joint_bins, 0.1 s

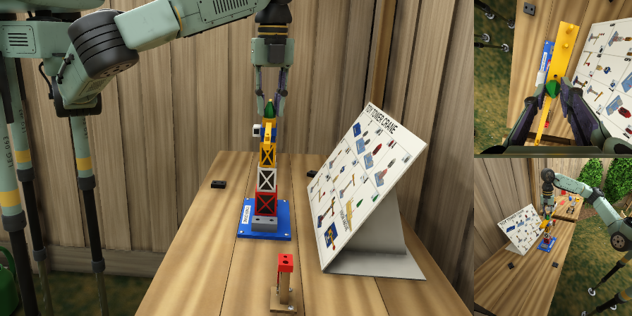R joints 46 109 -72 91 -70 106 -65, 727 21 1020, 0 0 -100, 90 43 0, 26. Torso joints 604. Base. Camera 903 -800 1173, -28 91 -31, 95 30 1

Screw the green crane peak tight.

128 128 127 128 128 127 133 41 128 128 128 128
